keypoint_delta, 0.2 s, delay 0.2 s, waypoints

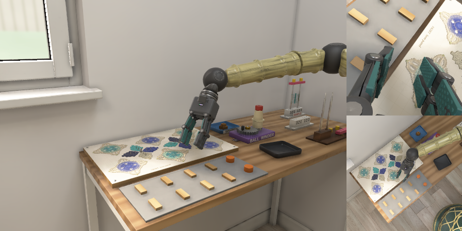R 63 308 806, -37 79 -49, -80 0 60, 44. Base. Camera 390, 0 27 96, 100 0 0

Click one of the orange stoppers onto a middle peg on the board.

R553504485453496516480496543 B499500500
